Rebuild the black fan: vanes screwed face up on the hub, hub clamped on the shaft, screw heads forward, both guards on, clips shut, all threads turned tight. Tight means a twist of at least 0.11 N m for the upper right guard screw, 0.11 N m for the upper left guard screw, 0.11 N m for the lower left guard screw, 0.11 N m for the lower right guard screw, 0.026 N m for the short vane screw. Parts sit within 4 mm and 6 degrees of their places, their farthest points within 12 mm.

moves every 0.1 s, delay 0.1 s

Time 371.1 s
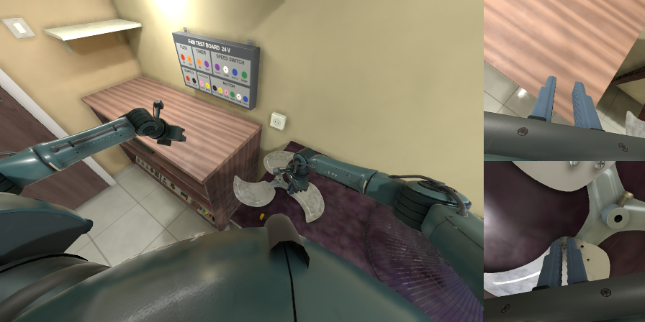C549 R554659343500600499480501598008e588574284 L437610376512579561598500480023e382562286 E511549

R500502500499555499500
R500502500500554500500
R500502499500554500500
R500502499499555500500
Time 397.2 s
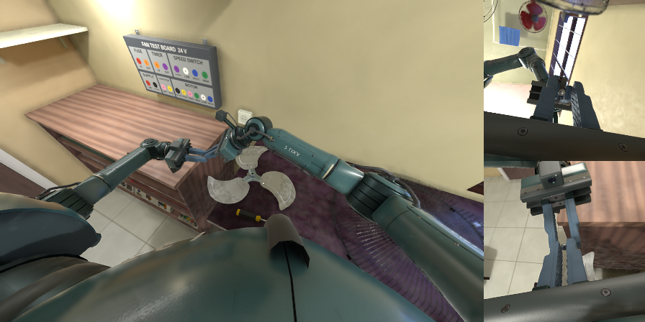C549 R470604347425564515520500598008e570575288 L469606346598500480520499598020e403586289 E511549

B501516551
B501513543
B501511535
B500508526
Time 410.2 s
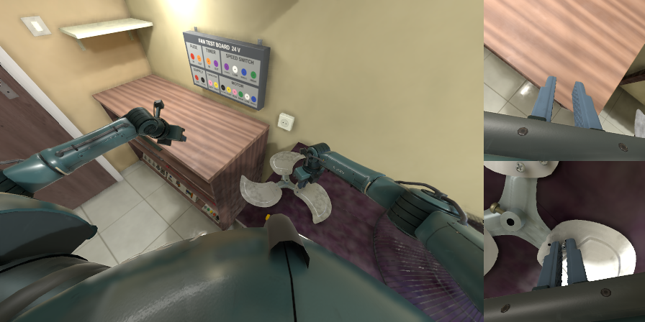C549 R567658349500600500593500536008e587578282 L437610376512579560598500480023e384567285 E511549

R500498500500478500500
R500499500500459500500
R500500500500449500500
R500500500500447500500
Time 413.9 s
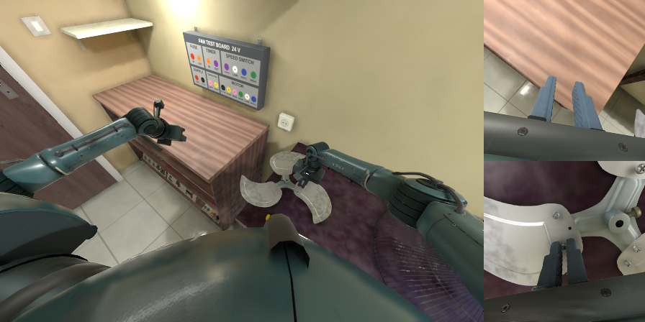C549 R568659350501600499427501568008e587573285 L437610376512579560598500480023e384567285 E511549

R499500500500534500500
hold
R500500500500502500500
hold
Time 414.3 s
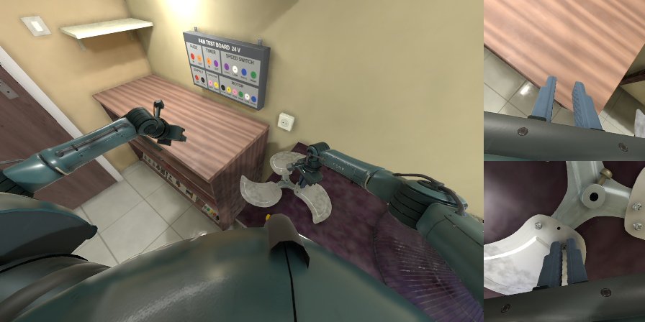C549 R568659350500600499469501595008e587574285 L437610376512579560598500480023e384567285 E511549

R500500500500503500500
R500501500500522500500e499505498
R501502499500542499500
R500502499500551499500
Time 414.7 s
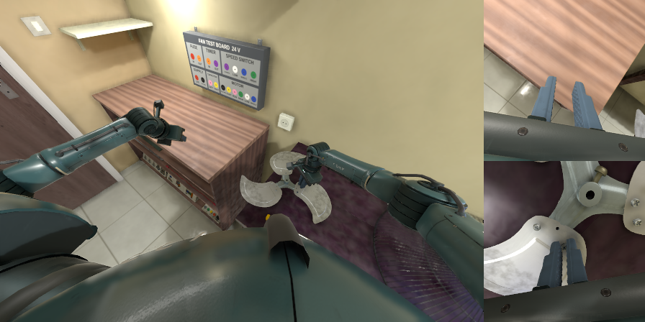C549 R568659350500600499481501598008e586575284 L437610376512579560598500480023e384567285 E511549

R500502500500554500500
R500501500500554500500
R500500500500554500500
R500500500500554500500
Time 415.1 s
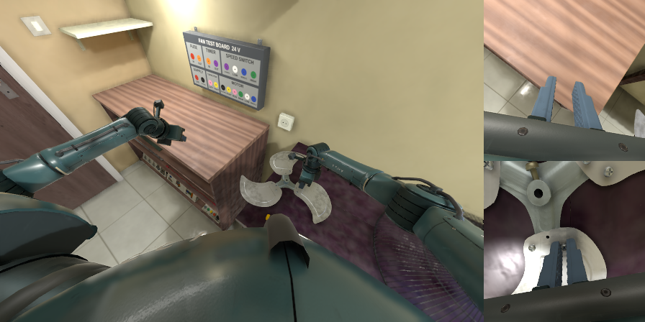C549 R568659350500600499554500584008e586576284 L437610376512579560598500480023e384567285 E511549

R500500500500555500500
R500500500500554499500
R499500500500554499500
R499500500500554500500
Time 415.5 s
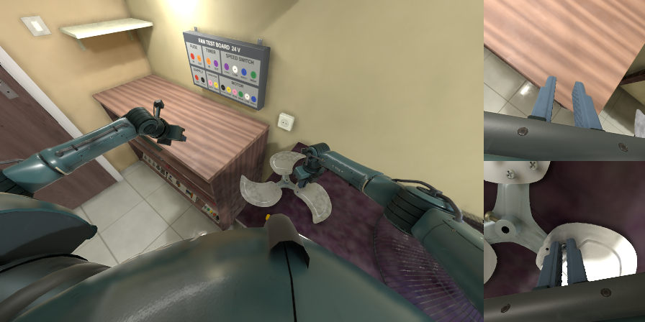C549 R568659350500600499595500530008e586577283 L437610376512579560598500480023e384567285 E511549

R500500500500554500500
R500500500500554500500
R500500500500554499500
R500500500500554500500
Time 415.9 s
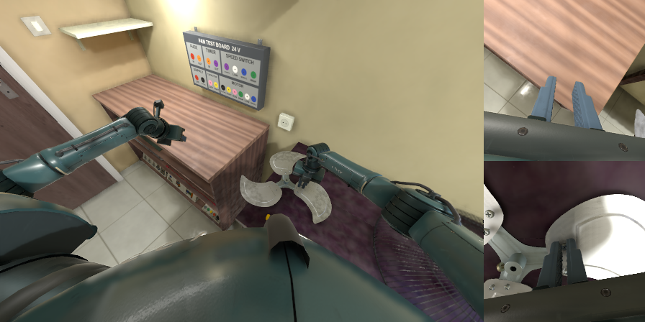C549 R568659350500600499584499445008e585579282 L437610376512579560598500480023e384567285 E511549

R500500500500555500500
R500500500500554500500
R500500500499553499500
R500499501499554499500e494505498
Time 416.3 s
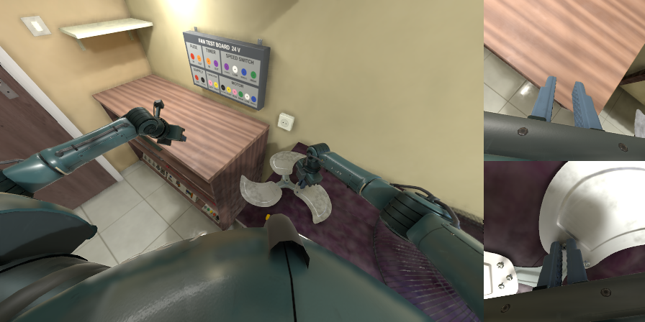C549 R568659350500600500520500402008e585580281 L437610376512579560598500480023e384567285 E511549

R500499500500554500500
R500500500500554500500
R500500500500551500500
R500500500500532500500
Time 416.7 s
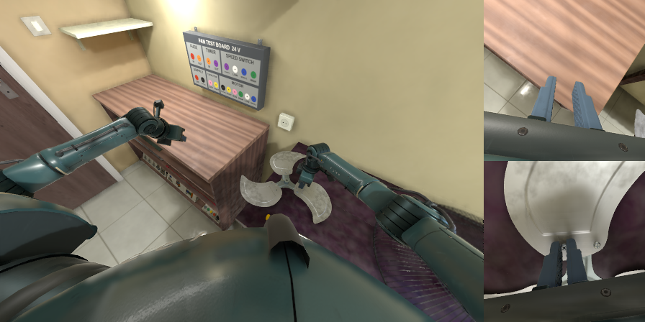C549 R568659350500600499444500417008e583582281 L437610376512579560598500480023e384567285 E511549

hold
hold
hold
R500497500
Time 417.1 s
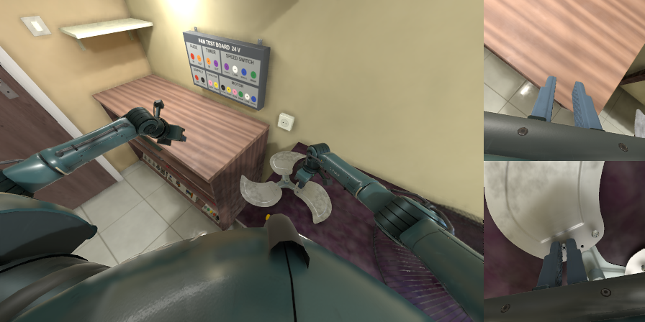C549 R568659350500600499423500436008e583583280 L437610376512579560598500480023e384567285 E511549

R500496500
hold
hold
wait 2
R499501500500500500505
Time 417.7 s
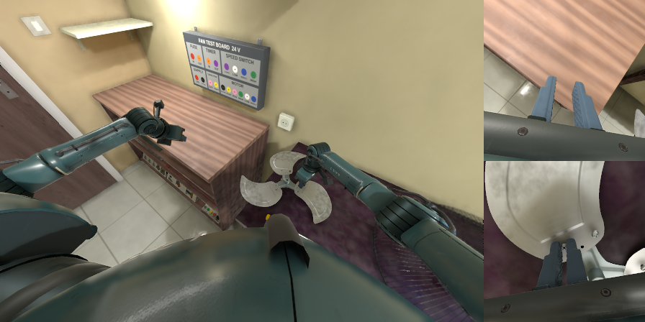C549 R568658350500600499424500436008e583583280 L437610376512579560598500480023e384567285 E511549

hold
hold
hold
hold
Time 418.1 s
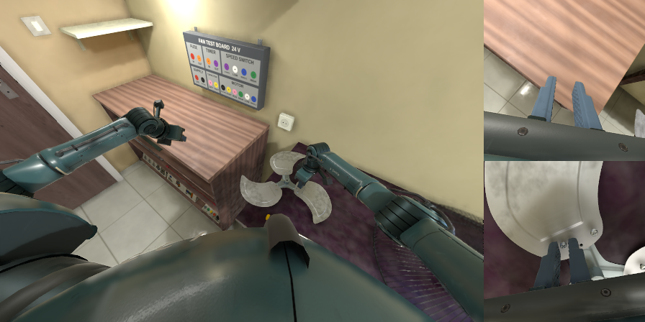C549 R568659350500600499424500436013e583583280 L437610376512579560598500480023e384567285 E511549

hold
R500486499500500500511
R500472499502498499500
R500461499508491496500
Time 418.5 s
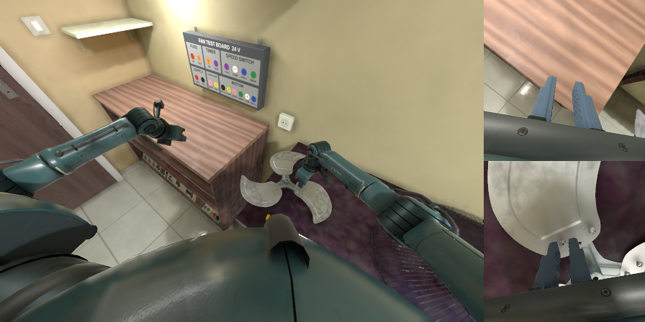C549 R568655350500600500424500435018e584583280 L437610376512579560598500480023e384567285 E511549

R499457498514483492500
R496456494517477489500
R493456489518474487500
R491456487517472486500
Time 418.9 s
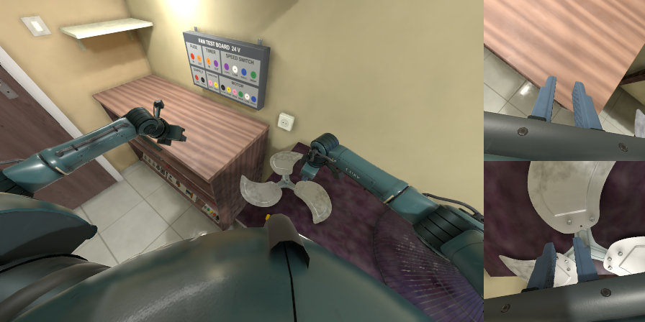C549 R567637349510597522444524420024e598580273 L437610376512579560598500480023e384567285 E511549

R491456487515472484500
R491455486512471483500
R490453485509470483500
R489453484506470485500
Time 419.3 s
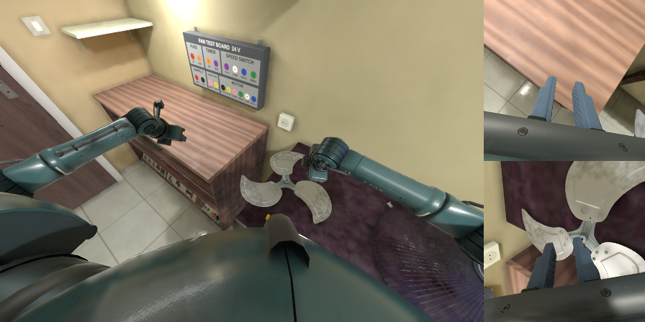C549 R563618343517586547489549414024e609574267 L437610376512579560598500480023e384567285 E511549

R488453483504469485500
R488453482501468486500
R487453482499467488500
R487453481497467491500e514468497
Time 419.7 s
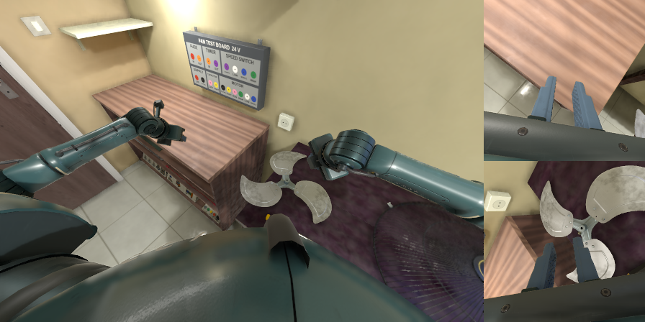C549 R558597335511581558539550423024e615565266 L437610376512579560598500480023e384567285 E511549

R486453480495466493500
R485453480495466495500
R485455480495466497500
R488463483496471499500
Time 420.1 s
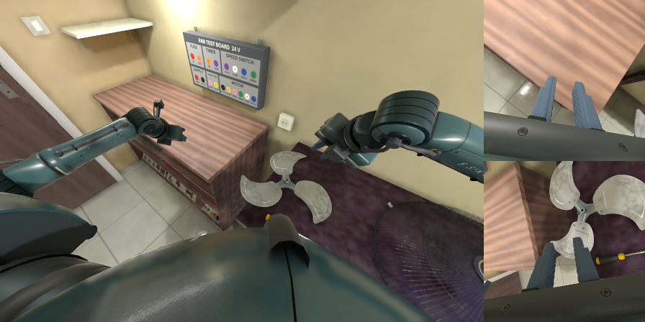C549 R552577326491584553576540449024e621552264 L437610376512579560598500480023e384567285 E511549

R491472487497479500500
R495484493498488500500
hold
hold
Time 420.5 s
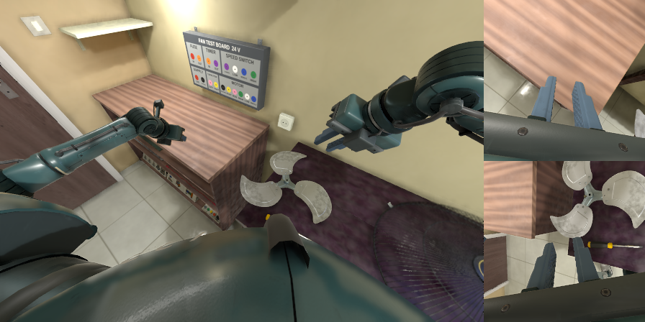C549 R549568322479586546587538469024e622546263 L437610376512579560598500480023e384567285 E511549

hold
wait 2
B500499496
B500497489
B500495481
